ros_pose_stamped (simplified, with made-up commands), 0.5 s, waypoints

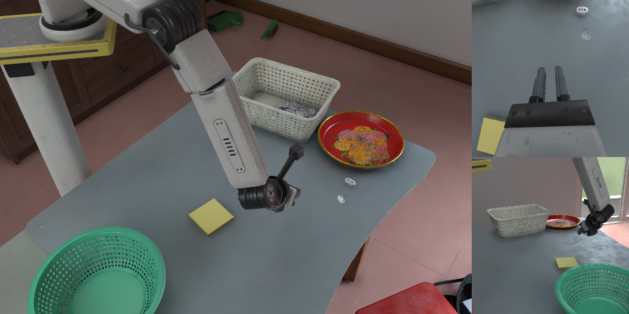R 542 -256 67, 52 55 -65, 75 -66 3, 15. Camera 353 -905 832, 7 71 -70, 99 -12 -3
pose: {position: {x: 0.5421, y: -0.2564, z: 0.0672}, orientation: {x: -0.825, y: -0.381, z: -0.387, w: 0.158}}
gripper: {position: 0.0153}

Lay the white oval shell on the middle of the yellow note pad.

pose: {position: {x: 0.5671, y: -0.2482, z: 0.0723}, orientation: {x: -0.664, y: -0.677, z: -0.312, w: 0.063}}
gripper: {position: 0.0183}
